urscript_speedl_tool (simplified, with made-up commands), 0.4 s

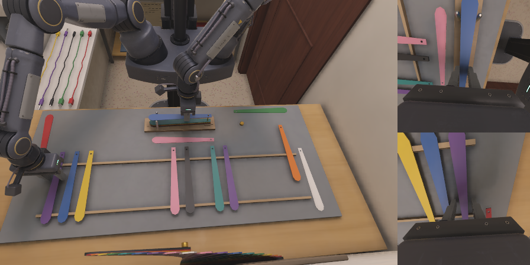R -408 699 245, 0 100 0, -100 0 -8, 35. L 3 655 475, 0 100 0, -8 0 100, 19. Base. Camera 1552, 6 85 52, 100 -7 0

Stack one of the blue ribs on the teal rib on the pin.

right: speedl(in_tool([0.000, 0.000, 0.003, 0.00, 0.00, 0.00]), a=5)
right: rq_move(173)
left: speedl(in_tool([0.000, 0.000, 0.054, 0.00, 0.00, 0.00]), a=5)
left: rq_move(224)
set_base([0.000, 0.000, 0.000])
